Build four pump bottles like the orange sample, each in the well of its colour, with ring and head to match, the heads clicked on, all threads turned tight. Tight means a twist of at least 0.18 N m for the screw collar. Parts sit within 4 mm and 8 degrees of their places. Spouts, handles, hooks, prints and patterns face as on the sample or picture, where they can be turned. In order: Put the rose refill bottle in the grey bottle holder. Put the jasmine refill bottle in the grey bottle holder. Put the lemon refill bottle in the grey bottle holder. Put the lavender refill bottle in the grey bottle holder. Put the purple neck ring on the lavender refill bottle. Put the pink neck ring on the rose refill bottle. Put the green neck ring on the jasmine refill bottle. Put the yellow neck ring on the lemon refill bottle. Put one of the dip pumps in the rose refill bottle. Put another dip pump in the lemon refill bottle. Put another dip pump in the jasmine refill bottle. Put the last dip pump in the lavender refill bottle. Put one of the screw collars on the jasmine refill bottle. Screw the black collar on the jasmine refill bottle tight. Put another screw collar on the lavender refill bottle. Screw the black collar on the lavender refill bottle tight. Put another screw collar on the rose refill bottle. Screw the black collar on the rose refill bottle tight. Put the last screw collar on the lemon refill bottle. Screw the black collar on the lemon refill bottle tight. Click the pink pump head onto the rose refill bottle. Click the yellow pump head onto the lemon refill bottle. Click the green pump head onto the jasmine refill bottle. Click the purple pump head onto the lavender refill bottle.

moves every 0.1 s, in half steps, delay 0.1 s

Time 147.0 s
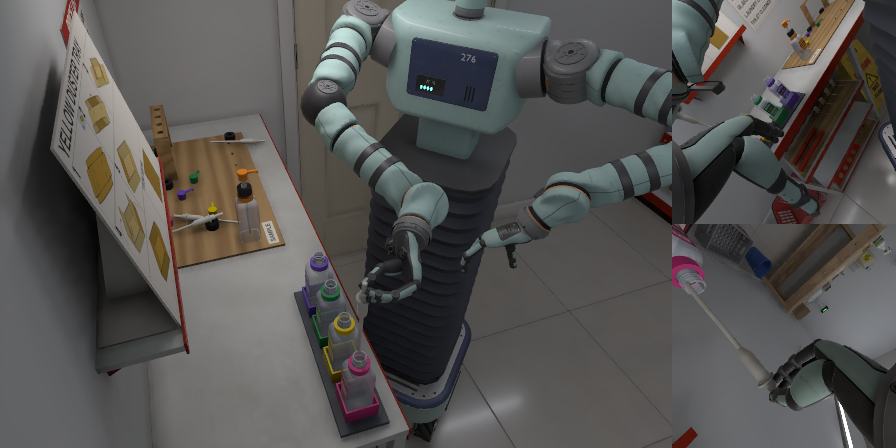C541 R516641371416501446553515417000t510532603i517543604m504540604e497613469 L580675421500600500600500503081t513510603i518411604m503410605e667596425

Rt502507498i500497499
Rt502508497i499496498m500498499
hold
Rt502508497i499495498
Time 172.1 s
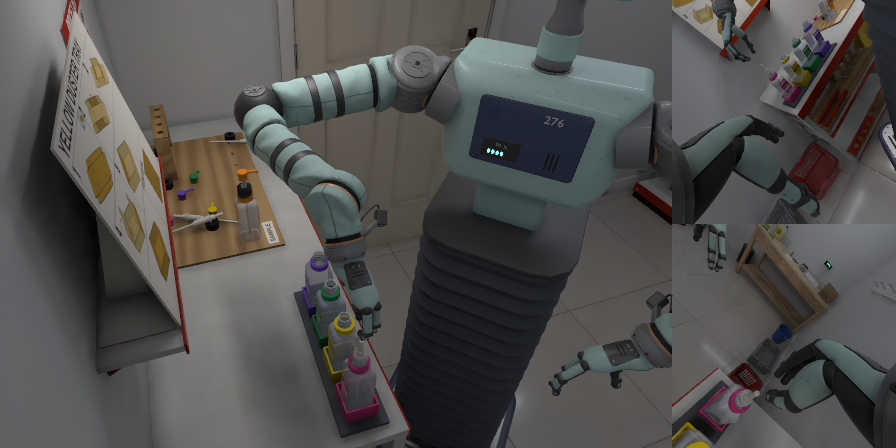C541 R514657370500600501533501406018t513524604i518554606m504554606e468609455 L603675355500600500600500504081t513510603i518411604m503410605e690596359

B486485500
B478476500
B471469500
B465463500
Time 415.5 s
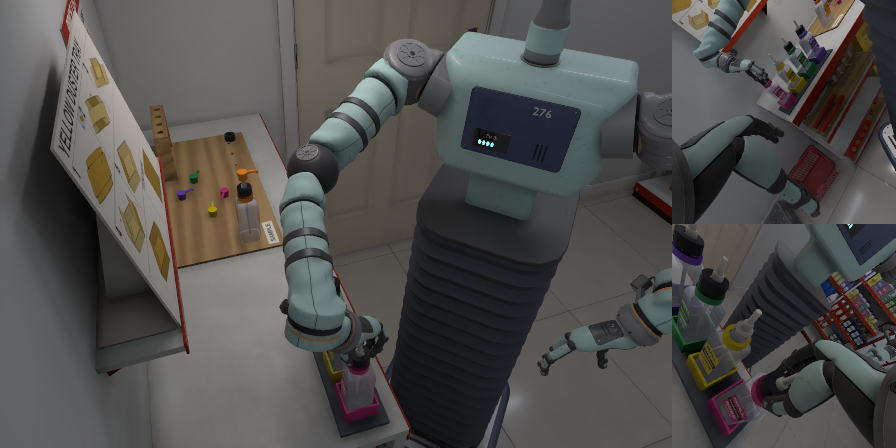C541 R514678371500600501586500551029t512517604i518559606m503558605e492622427 L601675364500600500600500504081t513510603i518411604m503410605e688597368

R497498503500606500500m500490496
R498498504499608498500
R498498504497608500500i500478492
R498498501498606501500m501490497e456472559
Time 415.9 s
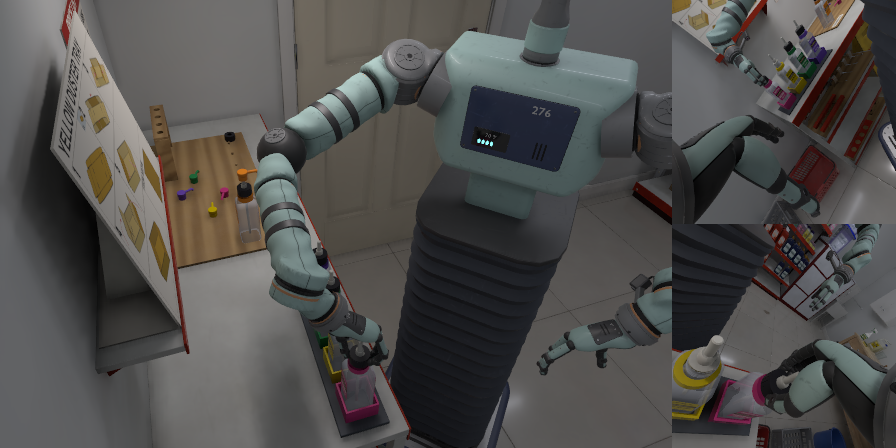C541 R514678371500600501597500475027t511519604i517559605m503558605e477623444 L601675364500600500600500504081t513510603i518411604m503410605e688596368

R498498501499600498500
R500498503499592498500
R501498504499584498500
R500498503499580498500
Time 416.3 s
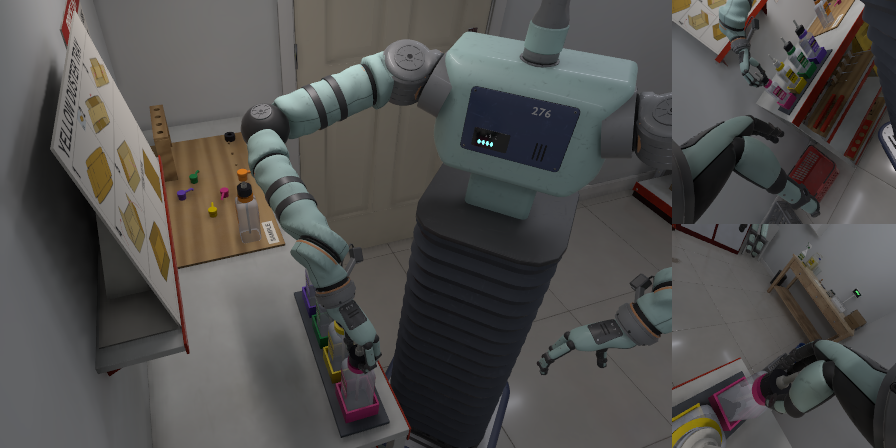C541 R513678371500600501552501415026t511519604i520558605m504558605e470616453 L601675364500600500600500504081t513510603i518411604m503410605e688597368

R500498503500576500500t507530488
R500498503498570501500
R498496501498554501500
R498496501498538501500
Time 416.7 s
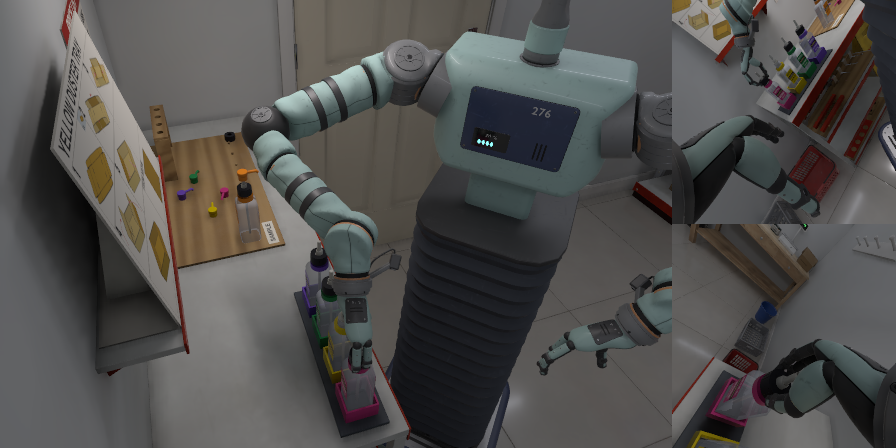C541 R514679371500600500497500400026t511519604i520558605m504558605e471619453 L601675364500600500600500504081t513510603i518411604m503410605e688597368

R501498502500530500500
R500498503500528500500t508531488i496479492
R500498503500526500500
R500498503501524502500
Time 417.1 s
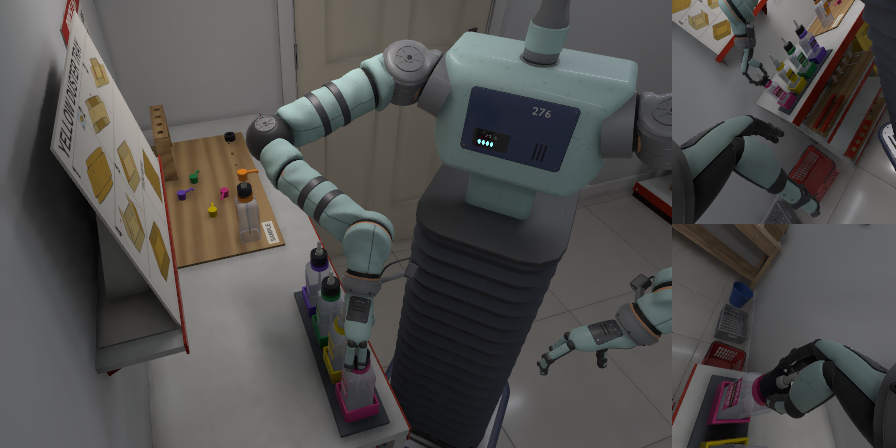C541 R513678370500600499472499404026t510520604i520558605m504558605e473622451 L601675364500600500600500504081t513510603i518411604m503410605e688597368

R500498503501524502500
R500498503500526500500
R498498504500526500500t511531489
R498498504500526500500
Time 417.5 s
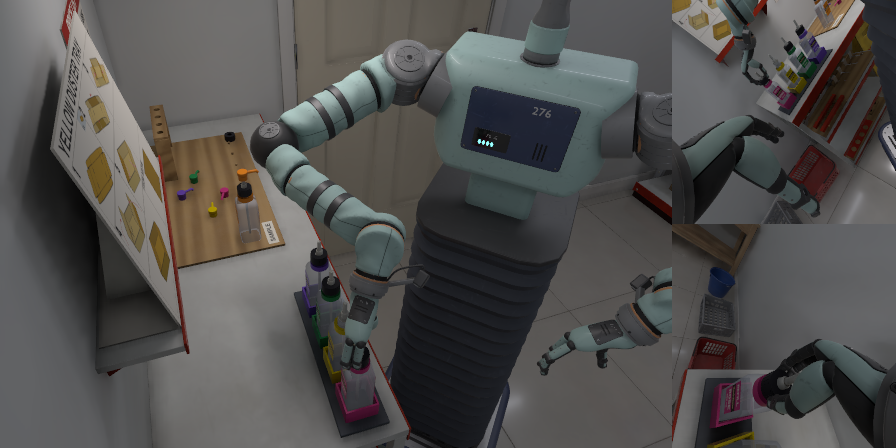C541 R514679370500600500455499411026t508519604i518558605m503558605e475623448 L601675364500600500600500504081t513510603i518411604m503410605e688597368

R498498504500526500500t514531489m500489496
R498498504500526500500
R498498504500528500500
R498498504500528500500t516531488
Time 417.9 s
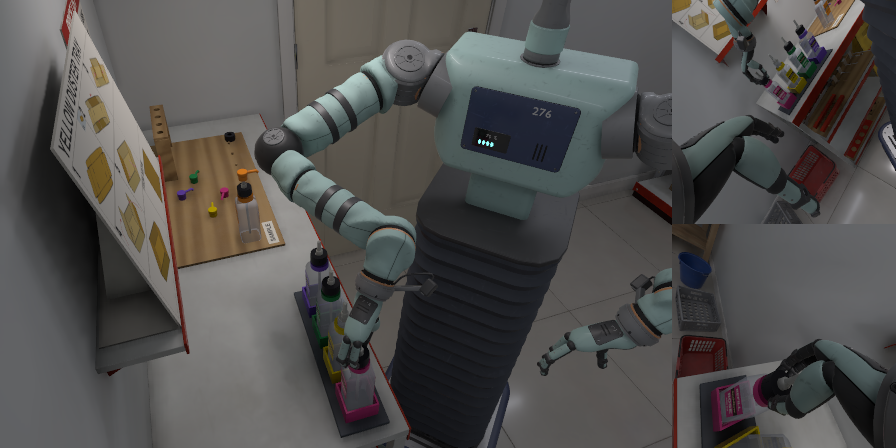C541 R514679370500600499439500421026t507519604i518558605m503558605e477625445 L601675364500600500600500504081t513510603i518411604m503410605e688597368

R498498504501526502500
R497498503501526502500t518532488
R498498504500518500500
R497498505
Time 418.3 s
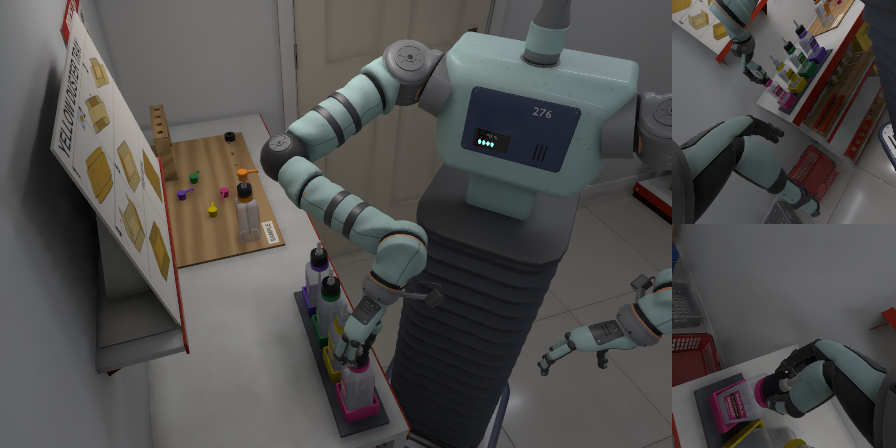C541 R514679370499600500426500433026t509519604i518557605m502559605e480626441 L601675364500600500600500504081t513510603i518411604m503410605e688597368

hold
hold
R498496504500500500500
hold
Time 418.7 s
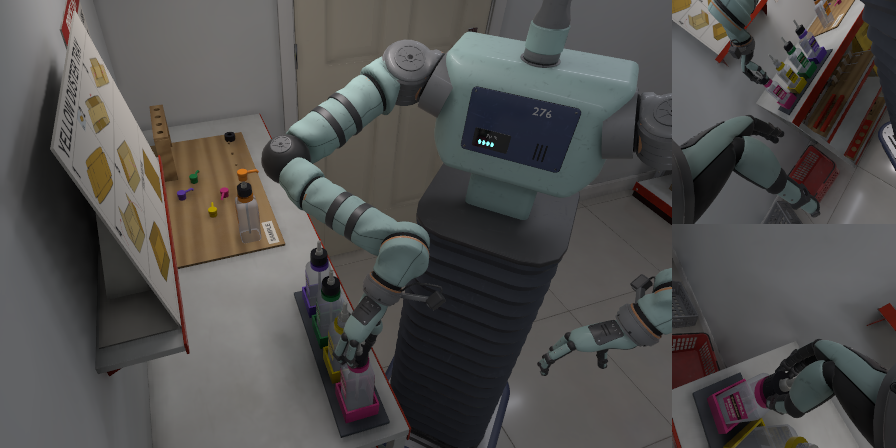C541 R514678370500600500424500435026t509519604i518557605m502559605e480626441 L601675364500600500600500504081t513510603i518411604m503410605e688597368

Rt516532486i498481493
hold
Rt513528490i498483495m501490496
Rt506512498i499493499m500495499
Rt499499500i501500500m500499500
R498498504t499499500i500501500m500501500
Rt500498500i500502500m500502500
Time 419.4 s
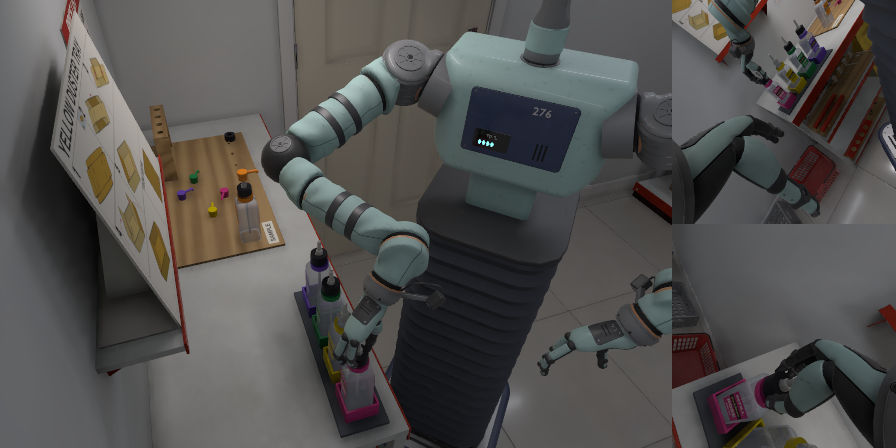C541 R514678370500600500425499434028t509518604i519557605m502560606e480626441 L601675364500600500600500504081t513510603i518411604m503410605e688597368

Rt501499500i499503500m500502500
Rt501496500i500505500m500504500
Rt503493500i499509500m500506500
Rt503496500i499507500m501504500
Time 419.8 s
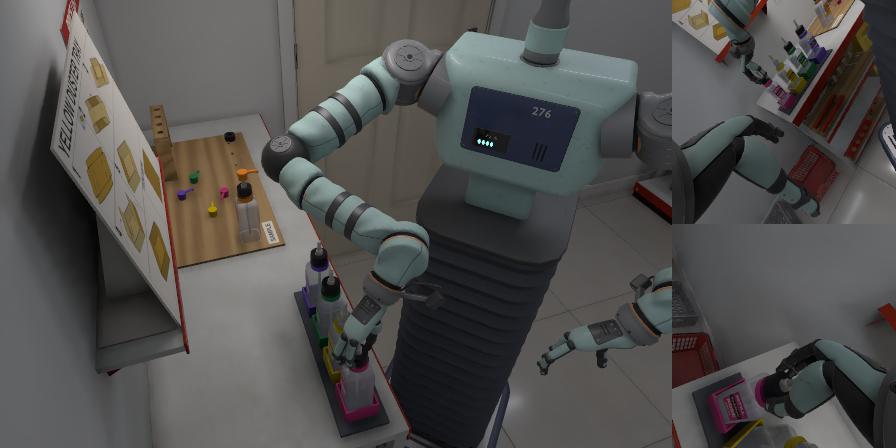C541 R514678370500600500424499435033t509516604i518561605m502562606e480626440 L601675364500600500600500504081t513510603i518411604m503410605e688597368

Ri499503500
Rt502501500
hold
hold
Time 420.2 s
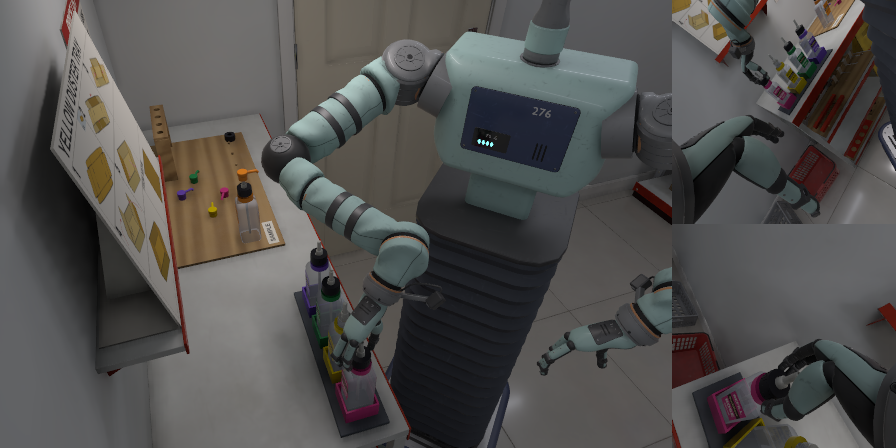C541 R514679370500600500424500435042t512512604i518567605m503566606e480626440 L601675364500600500600500504081t513510603i518411604m503410605e688597368

R498480504500502500500
R498462504
R500444503
R500428503
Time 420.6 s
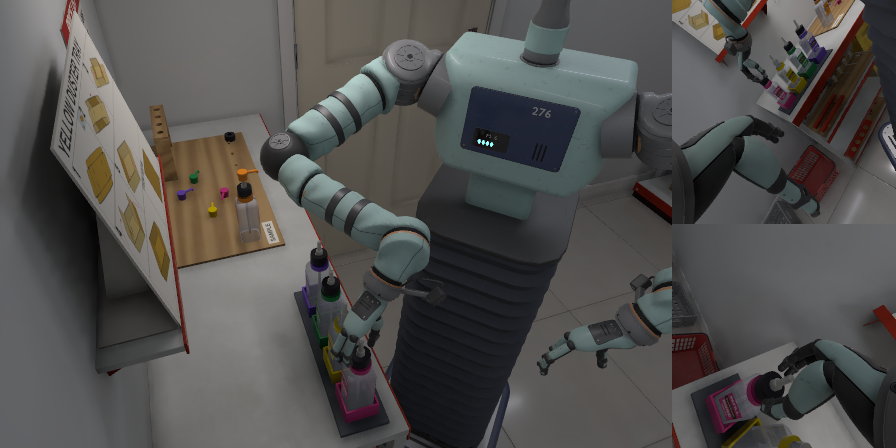C541 R513675371500600500424500436041t513512604i518566605m503566606e480624440 L601675364500600500600500504081t513510603i518411604m503410605e688597368

R500422503502500499500
R498426501
R500440503
R500458503
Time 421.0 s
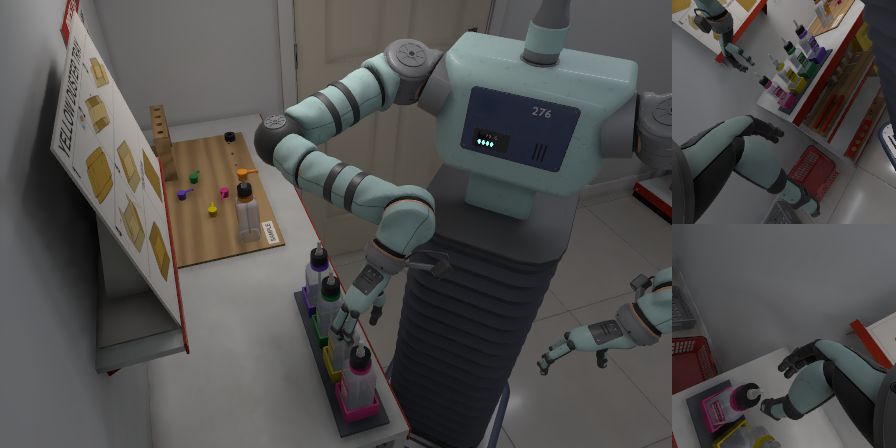C541 R513659370500600500423500436041t513512604i518566605m503566606e478614439 L601675364500600500600500504081t513510603i518411604m503410605e688597368

R498476501
hold
hold
hold
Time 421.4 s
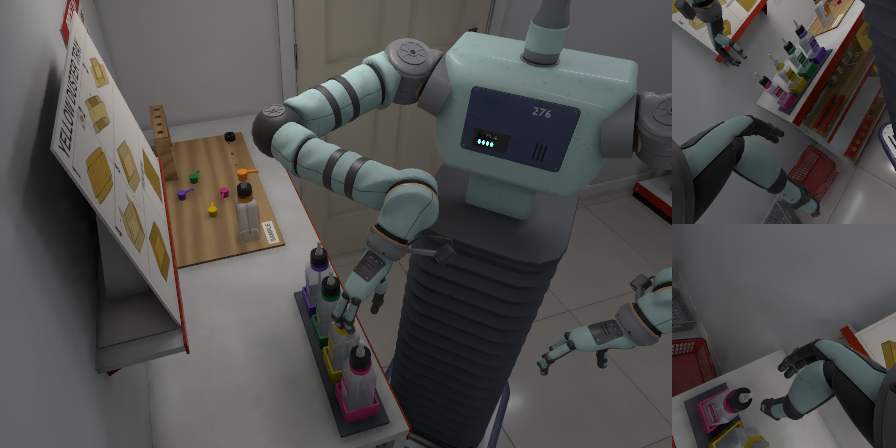C541 R513653370500600500424500436041t513512604i518566605m503566606e478610438 L601675364500600500600500504081t513510603i518411604m503410605e688597368

B498497500
B490489500
B480479500
R495494518 B472469499
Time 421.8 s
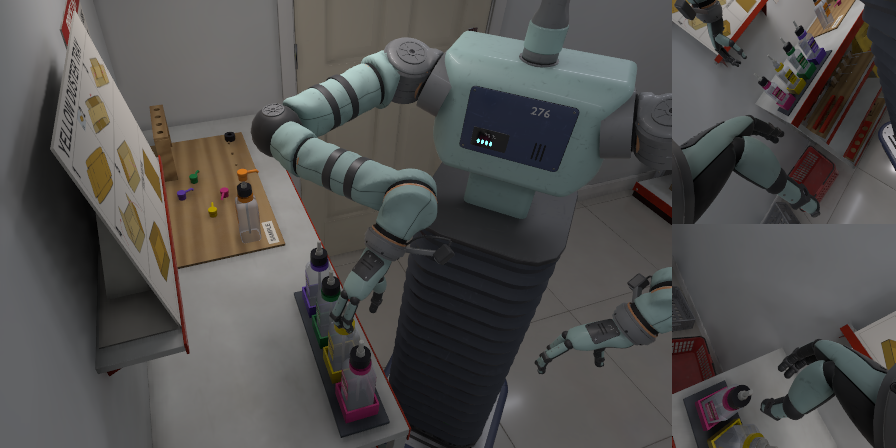C541 R513654372500600501423501436041t513512604i518566605m503566606e477610441 L600676366500600501600500504081t513510603i518411604m503410605e687597371

B466462499
B463459500
B464461500
B468465499
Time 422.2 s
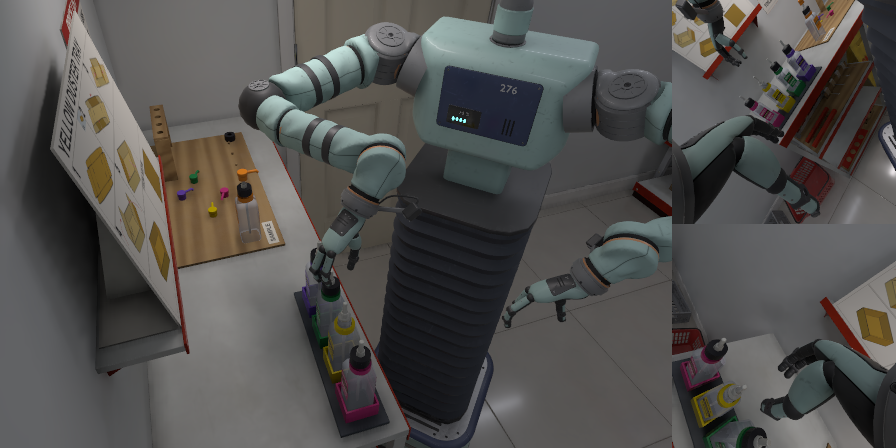C541 R503653398500600500423500436041t513512604i518566605m503566606e469610462 L591674391500600499600500504081t513510603i518411604m503410605e680597391

B476473499
B486484500
hold
hold
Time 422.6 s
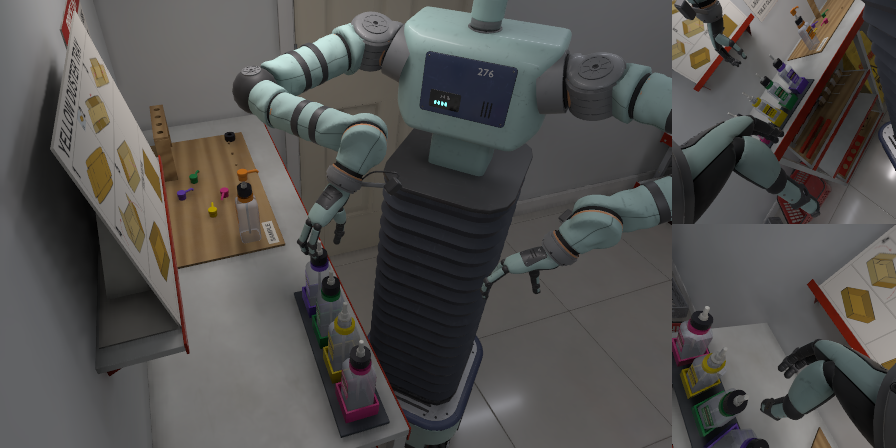C541 R499653411500600500423500436041t513512604i518566605m503566606e464610476 L586674404500600499600500504081t513510603i518411604m503410605e674597406

hold
hold
hold
hold
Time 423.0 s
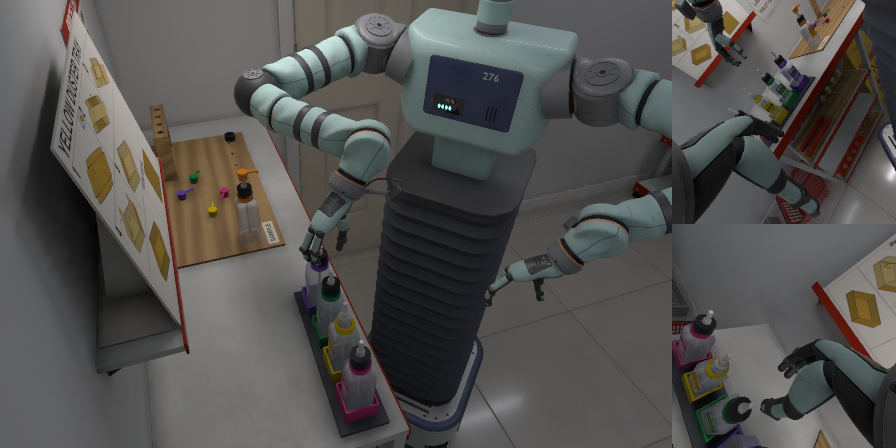C541 R500654407500600501423501436041t513512604i518566605m503566606e464610476 L587675400500600500600500504081t513510603i518411604m503410605e674597406

hold
hold
hold
hold
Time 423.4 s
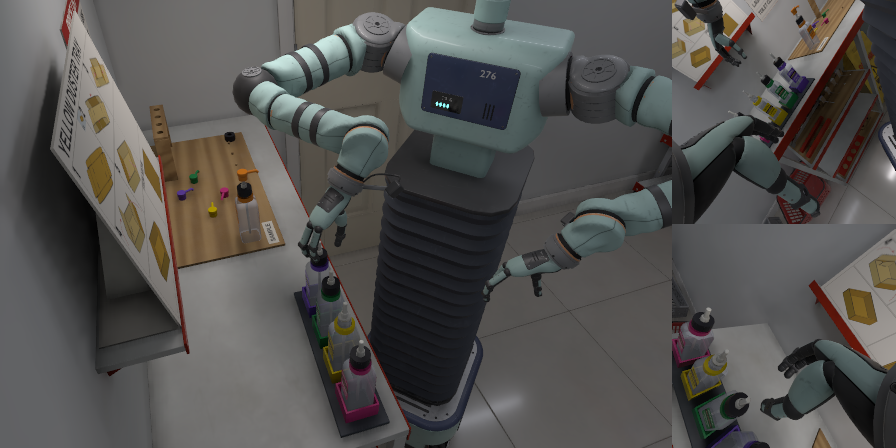C541 R499653409500600500423500436041t513512604i518566605m503566606e464610477 L587675402500600500600500504081t513510603i518411604m503410605e674597406

Re500512503
Re506534500
Re510556502
R500498506e517572504
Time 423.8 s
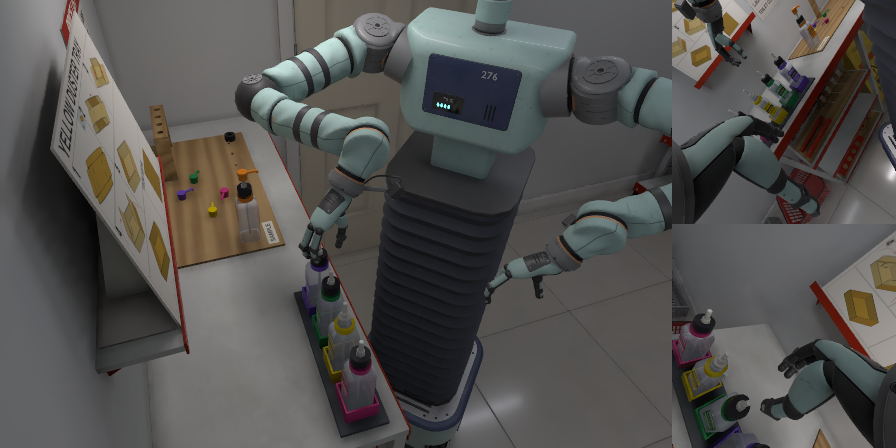C541 R499653409500600501423501436041t513512604i518566605m503566606e464613477 L587675401500600500600500504081t513510603i518411604m503410605e674596406

Re521566503
hold
hold
hold
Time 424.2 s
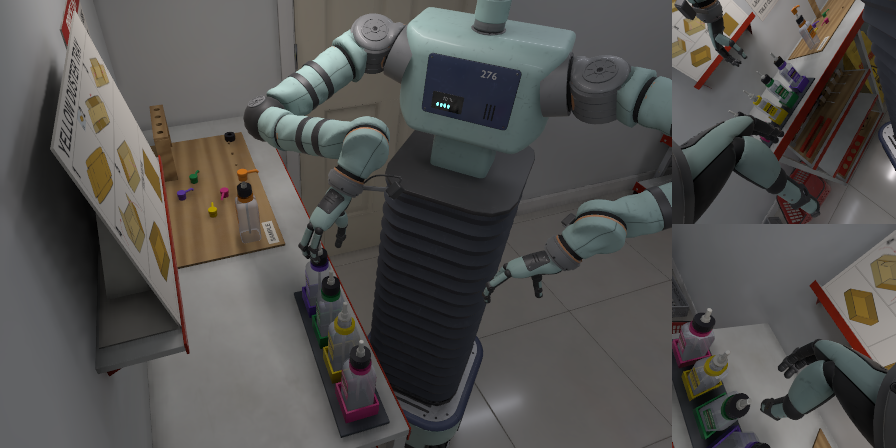C541 R499654409500600501423501436041t513512604i518566605m503566606e467625477 L587675402500600500600500504081t513510603i518411604m503410605e674596406

hold
hold
R498484504t500496500i500503500m500504499
R494472505t500491500i500509500m500509499
R479474513503498503500t500486500i500513500m500513500e488490511
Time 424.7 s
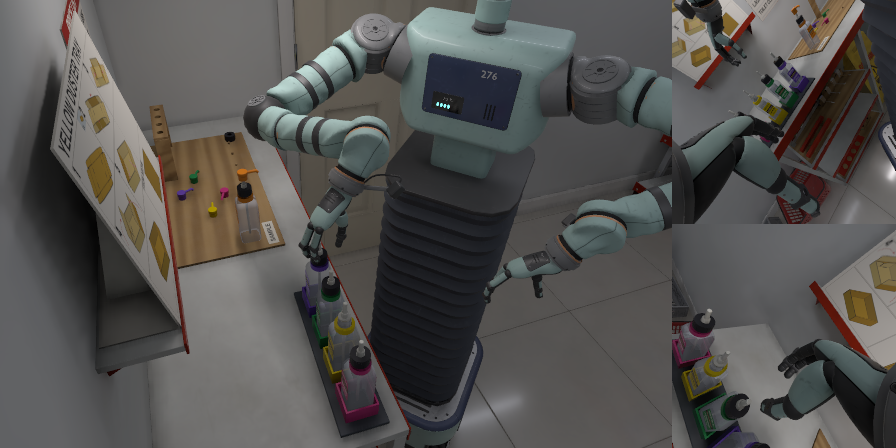C541 R499652409500600500423500436042t513512604i518567605m503567606e467624477 L587675402500600500600500504081t513510603i518411604m503410605e674597406

R460482524504498505500t500489500i500511500e480498526
R436492540505498503500e467504550
R417498551504498502500
R412504558503498503500
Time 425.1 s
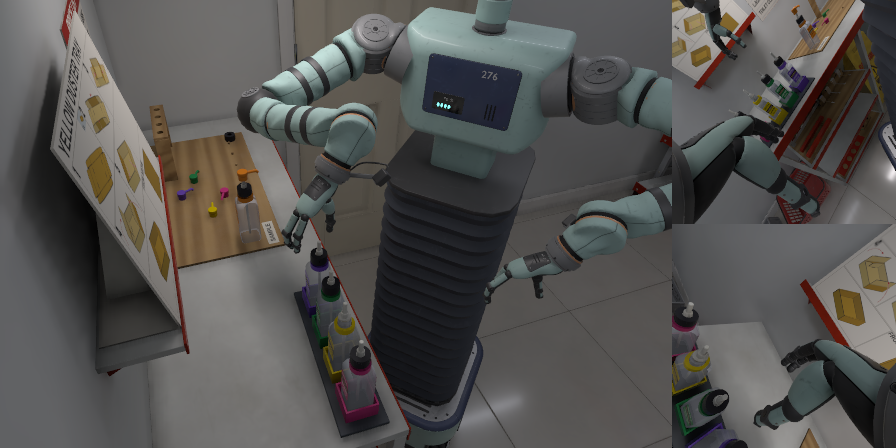C541 R491649414498600503424500435067t513499605i518579606m503579606e462623484 L587675401500600500600500504081t513510603i518411604m503410605e674597406

R412508561504498505500
R414510562e471512589
R416510562503498503500e477510592
R418512564503498503500e482502592
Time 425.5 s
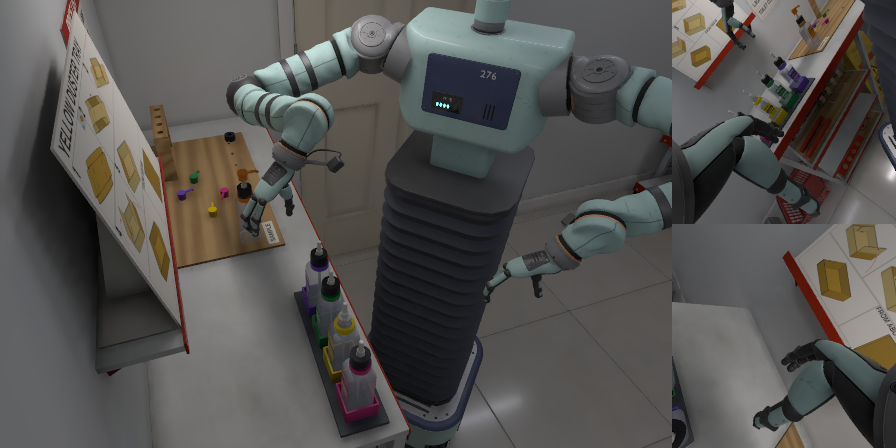C541 R471651427496600505425500434069t512498604i518580606m503579606e454625503 L587675402500600500600500504081t513510603i518411604m503410605e674597406

R419512565503500503500e487494594
R423514570503500503500e492488594
R426516573503500503500e498484592
R427516574503498503500
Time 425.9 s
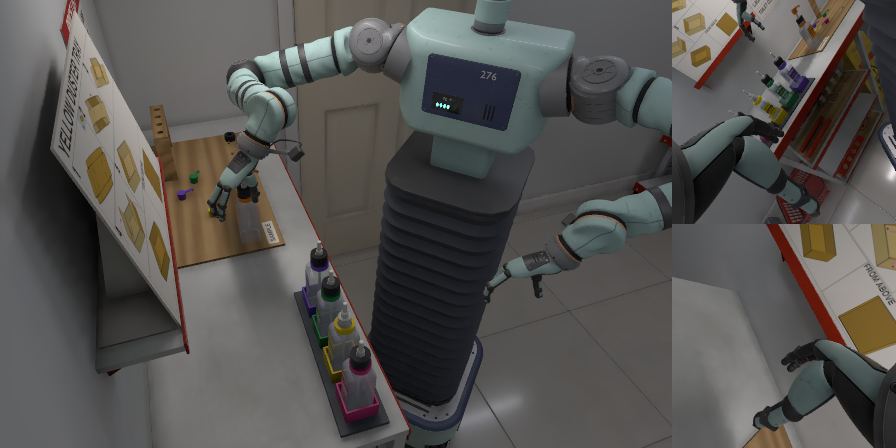C541 R453654441494600507426500433069t512498604i518580606m503580606e451624525 L587675402500600500600500504081t513510603i518411604m503410605e674597406

R430516577503498503500
R434518579503500503500
R437518579503500503500
R439518582503500503500e521460572
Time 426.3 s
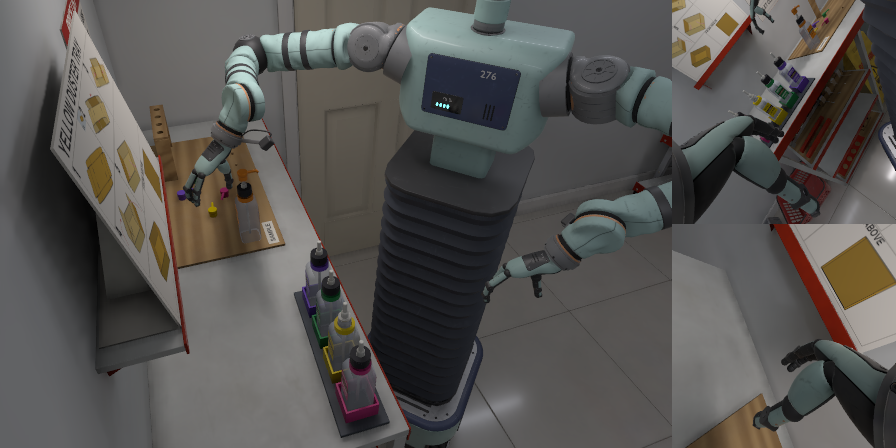C541 R437659459492599509427500432069t513498604i518580606m503580606e453617546 L587675402500600500600500504081t513510603i518411604m503410605e674597406

R445520586503500503500e525462571
R449520590e530472567
R451522590503498503500e531490560
R454522593e536508559
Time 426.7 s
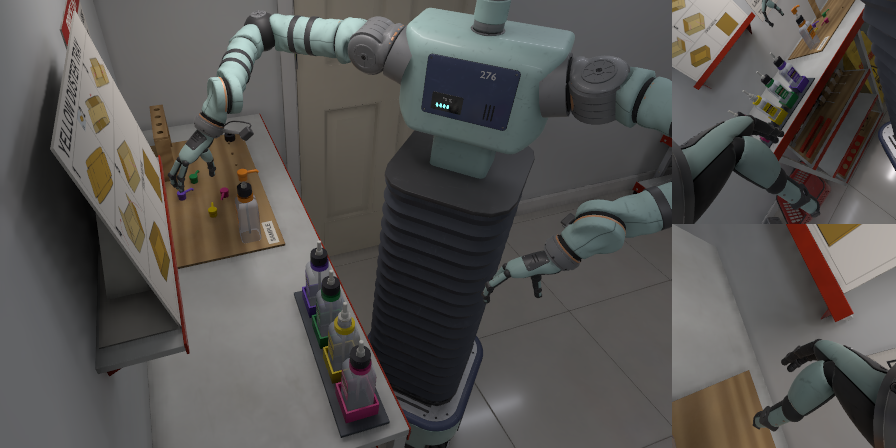C541 R424663477491599510427500431069t513498604i518580606m503580606e459609562 L587675402500600500600500504081t513510603i518411604m503410605e674597406

R458524598504500502500e541520562
R462522600e543518558
R468522597503500503500e545518554
R472522599e544518547
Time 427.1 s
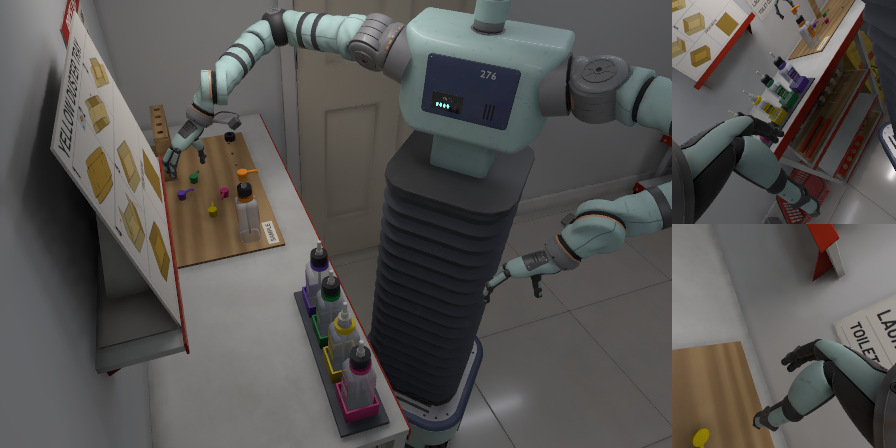C541 R414669499489599511428500430069t513498604i518580606m503580606e468612575 L587675402500600500600500504081t513510603i518411604m503410605e674597406

R475522599503498503500e541514541
R481522599505498503500e543510540
R485522601
R486522603503500503500e547526533
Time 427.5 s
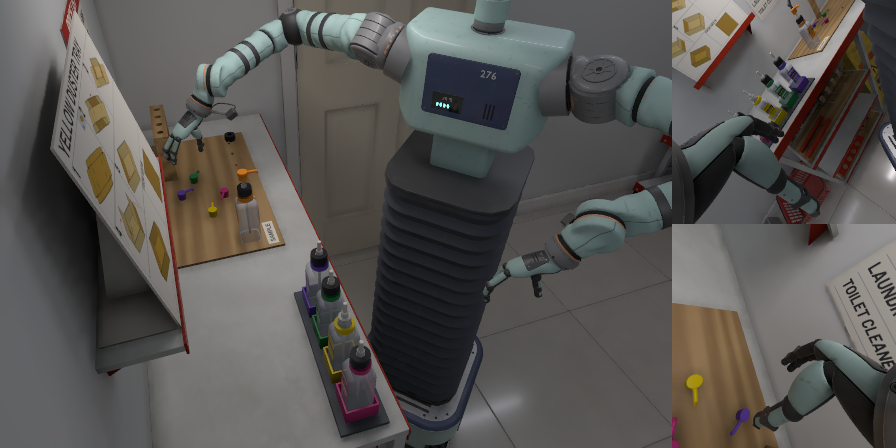C541 R408674521487598513429500430069t513498604i518580606m503580606e478615585 L587675402500600500600500504081t513510603i518411604m503410605e674597406

R490522601503500503500e549536529
R495524600503498503500e545528524
R498522600503498503500e547534520
R502522602e547542515
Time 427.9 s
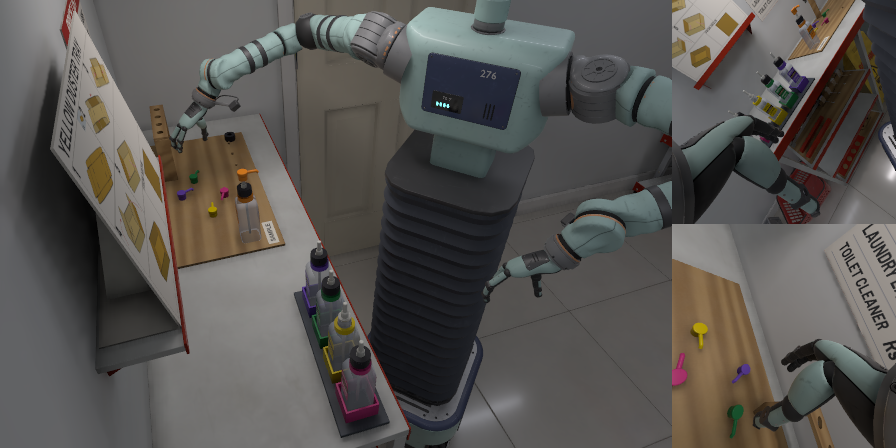C541 R406680544486598514430500429069t513498604i518580606m503580606e488621591 L587675402500600500600500504081t513510603i518411604m503410605e674597406

R506524601504500502500e542532511
R507524600505498503500
R510522600
R513522600503498503500
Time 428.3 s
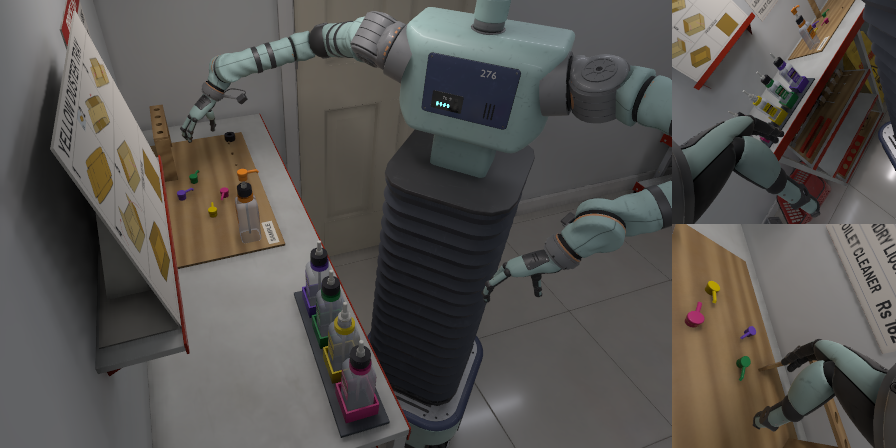C541 R407686567484597515430500428069t513498604i518580606m503580606e498628594 L587675402500600500600500504081t513510603i518411604m503410605e674597406

R517524599504498505500
R520524599
R520524599505500503500
R522524595505498503500
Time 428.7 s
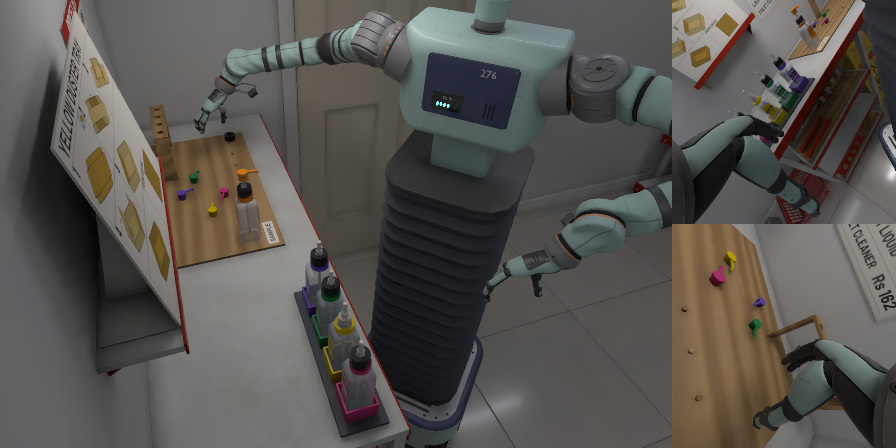C541 R410692590482597516431499427069t513498604i518580606m503580606e503633594 L587675402500600500600500504081t513510603i518411604m503410605e674597406

R524524588505498503500
R519522571507498505500
R514518546507498505500
R507510523
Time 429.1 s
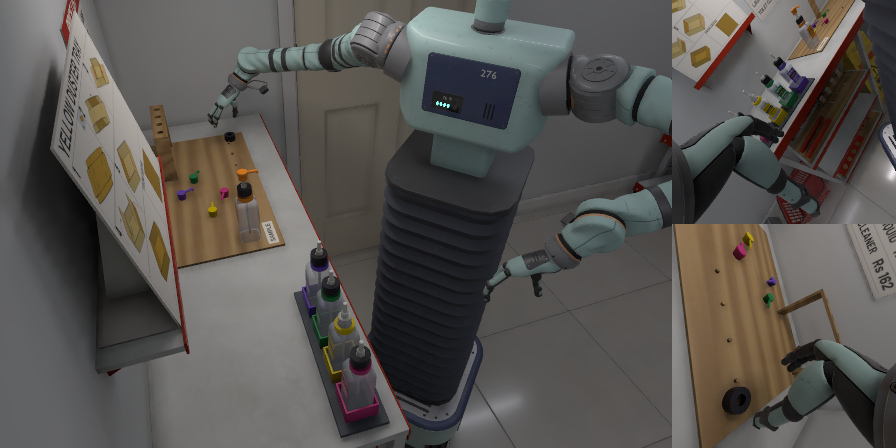C541 R415698609478596519432499426069t513498604i518580606m503580606e503637592 L587675402500600500600500504081t513510603i518411604m503410605e674597406

hold
hold
hold
hold
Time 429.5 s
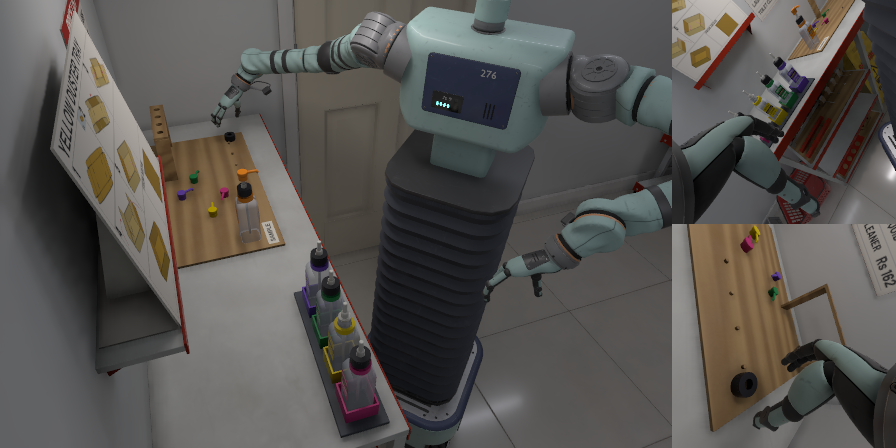C541 R416699612477595521433500426069t513498604i518580606m503580606e502638591 L587675402500600500600500504081t513510603i518411604m503410605e674597406

hold
R502496496
hold
hold
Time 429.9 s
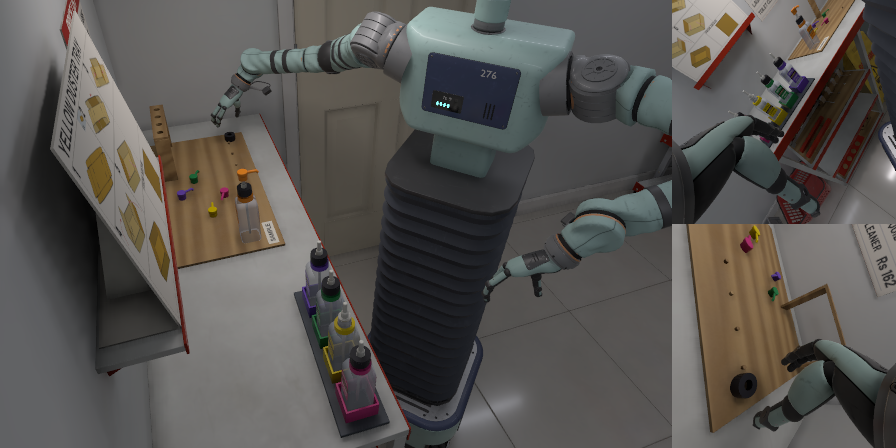C541 R416699612477595521433500426069t513498604i518580606m503580606e503638591 L587675402500600500600500504081t513510603i518411604m503410605e674597406

hold
R500516497t500505500i500496500m500496500
R502536496
R502548496t500505500m500496500
R500550497t500505500i500496500m500495500
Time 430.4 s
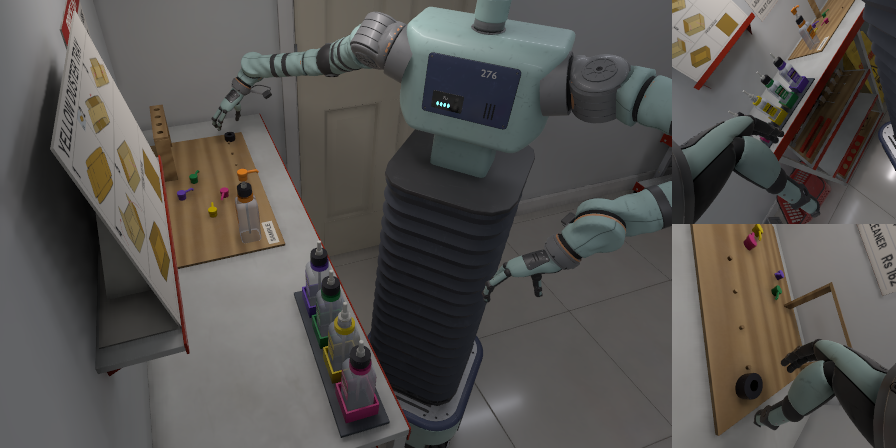C541 R416704611477595521433500426063t513502605i518577606m503577606e501640590 L587675402500600500600500504081t513510603i518411604m503410605e674597406

R500542497500498500500t500505500m500495500
R500532497t500505500i500496500m500495500
R502514499t500504500i500496500m500495500
Rt500504500i500496500m500495500
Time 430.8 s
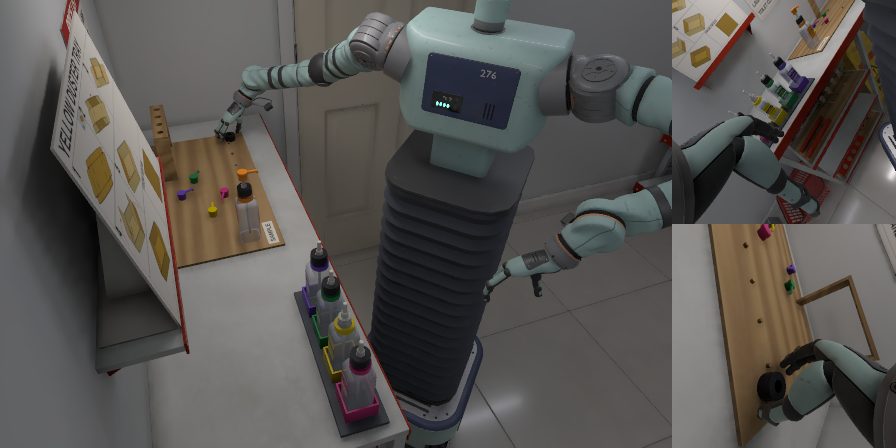C541 R416714611477595520433500425053t513507605i518573606m503572606e495644584 L587675402500600500600500504081t513510603i518411604m503410605e674597406

Rt500504500i500496500m500495500
R500496500t500504500i500496500m500494500
Rt500504500i500496500m500494500
Rt500504500i500495500m500494500
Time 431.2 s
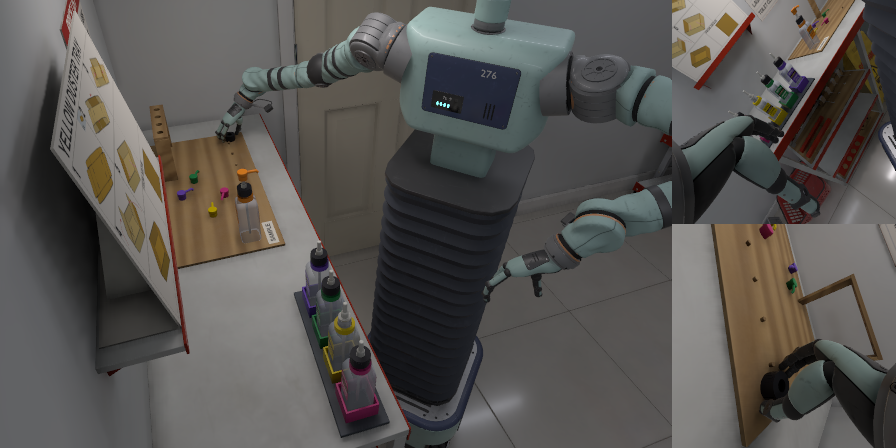C541 R416714611477595520433500425044t513511605i518569606m503566606e495645584 L587675402500600500600500504081t513510603i518411604m503410605e674597406

Rt500504500i500495500m500494500
Rt500504500i500495500m500494500
Rt500504500i500494500m500494500
Rt500501500i500494500
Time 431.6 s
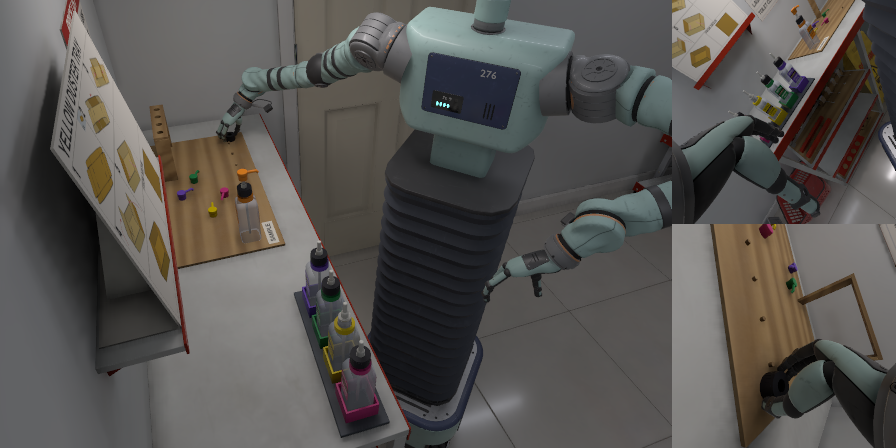C541 R416714611477595520433500425033t513515605i517563606m503559606e495645584 L587675402500600500600500504081t513510603i518411604m503410605e674597406

Rt500499500i500494500m500499499
hold
Rt500508499i500496499m500496499
Rt501516497i500494498m500494498
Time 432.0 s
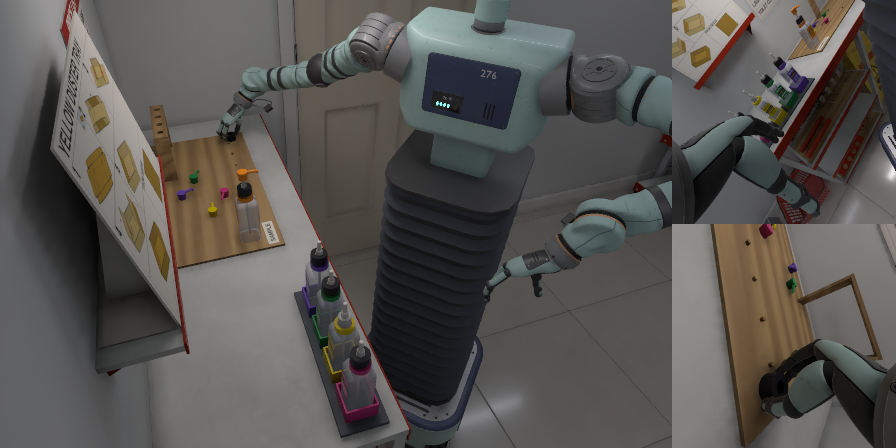C541 R416714611477595520433500425031t513513605i518558606m503557605e495645584 L587675402500600500600500504081t513510603i518411604m503410605e674597406

hold
Ri500493498
hold
Rm501494498
R502494499
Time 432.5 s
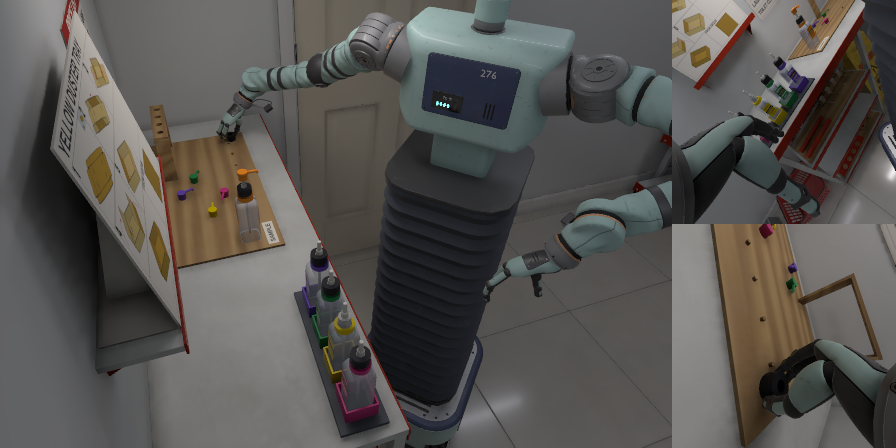C541 R416714611477595520433500425028t513516604i518558605m503556605e495645584 L587675402500600500600500504081t513510603i518411604m503410605e674597406

R500484497500498500500
R500474497500494500500
R499472490500484503500
R499476480498474501500
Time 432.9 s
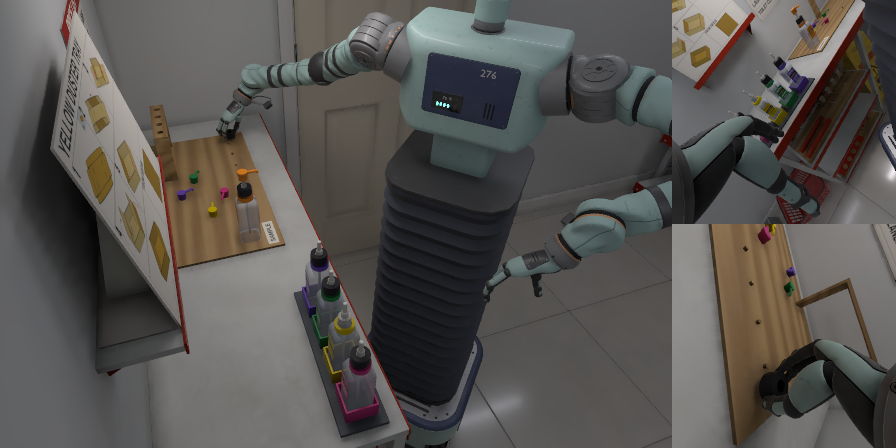C541 R416711611476595520436500423028t513516604i518558605m504556605e496644585 L587675402500600500600500504081t513510603i518411604m503410605e674597406

R494476463500468500500
R488474444500466500500
R485470425500464500500i499492498m500494498
R485468413500464500500t501516497i499491498m500493498
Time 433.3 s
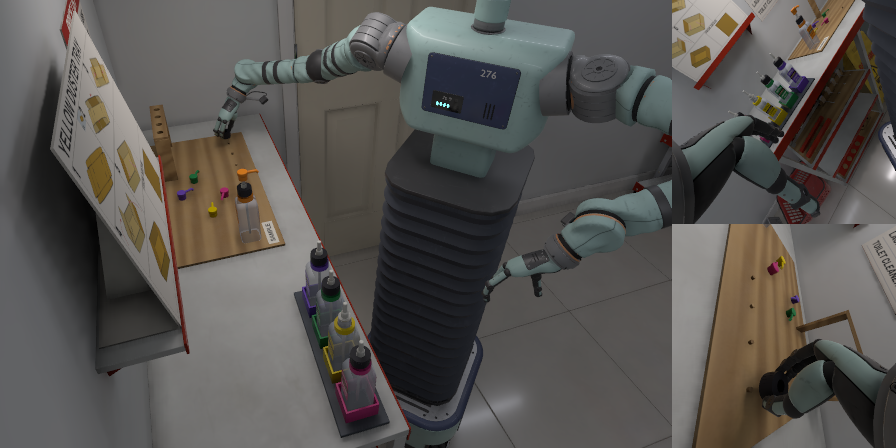C541 R414706601472595513457499410028t513516604i518558605m504556605e494642585 L587675402500600500600500504081t513510603i518411604m503410605e674597406

R485468404500466500500t502517496i499490497
R487468397499468498500t502518496
R489470396499470498500
R490472394498472501500t501518496e483496496
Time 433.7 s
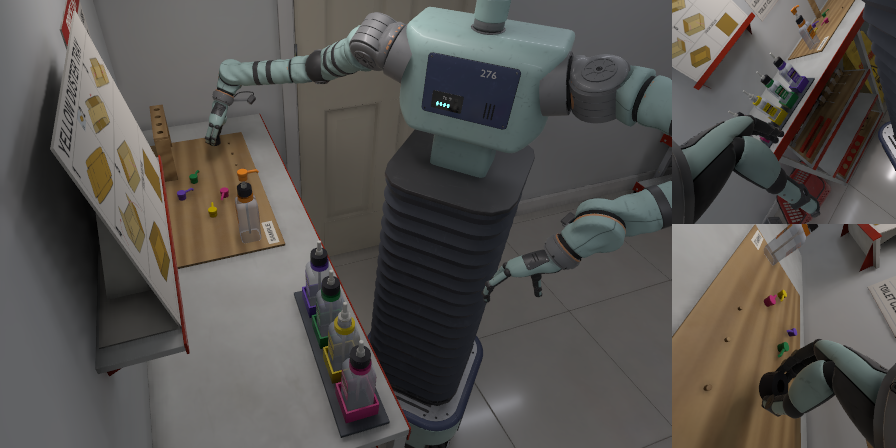C541 R410700579470595506481500402028t513516604i517557605m503555606e494643585 L587675402500600500600500504081t513510603i518411604m503410605e674597406

R494472396497474500500
R496472395499474498500
R499472395500474500500
R503472394497476500500
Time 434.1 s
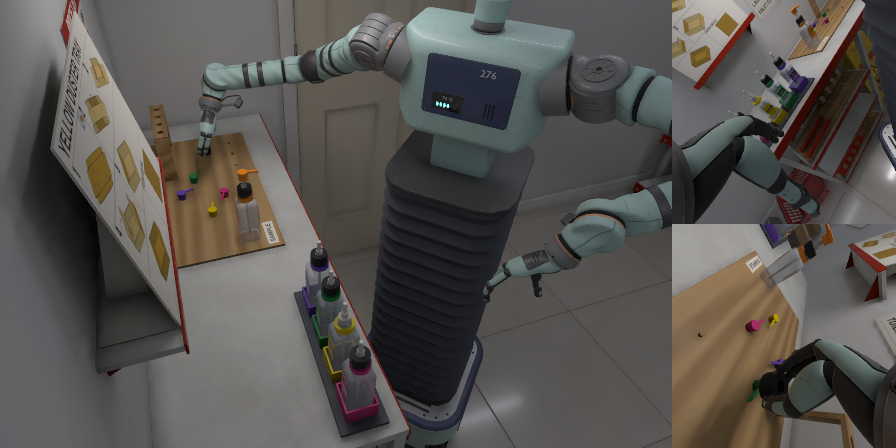C541 R408694556469595500502500400028t513516604i517557605m503555606e490642583 L587675402500600500600500504081t513510603i518411604m503410605e674597406

R506472394497476500500
R507472396500476500500
R510474396500476500500
R514474395497476500500
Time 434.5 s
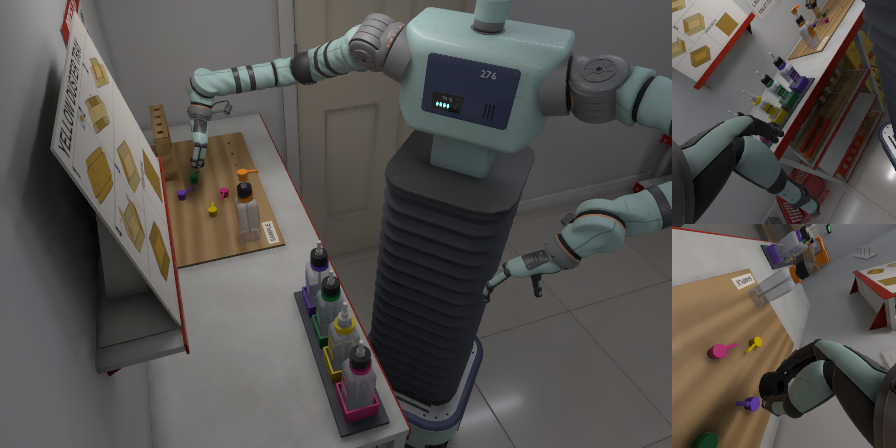C541 R409689532470595494520501402028t513516604i517557605m503555606e485641579 L587675402500600500600500504081t513510603i518411604m503410605e674597406

R518472396497478500500
R521472399499478498500
R525474401499478498500
R531474401500478500500
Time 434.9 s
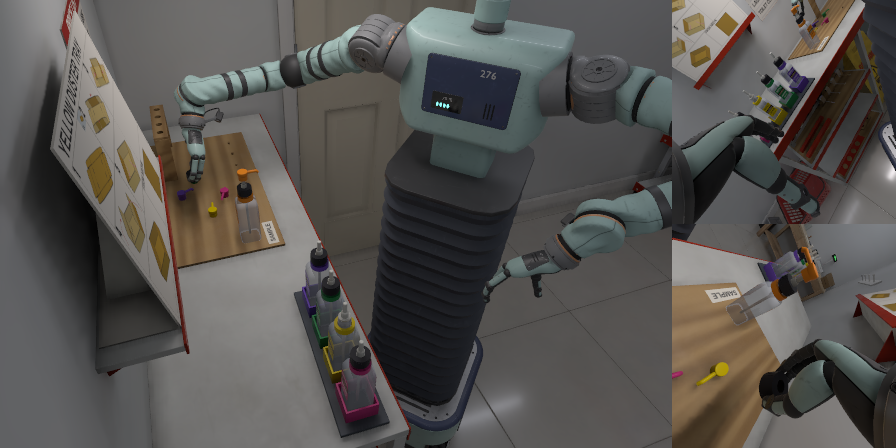C541 R413684509472595489537500407028t513516604i517557605m503555606e477640572 L587675402500600500600500504081t513510603i518411604m503410605e674597406

R534474402498478501500
R536474402497478500500
R540474403499478498500
R545476405500478500500t500518496m500492497
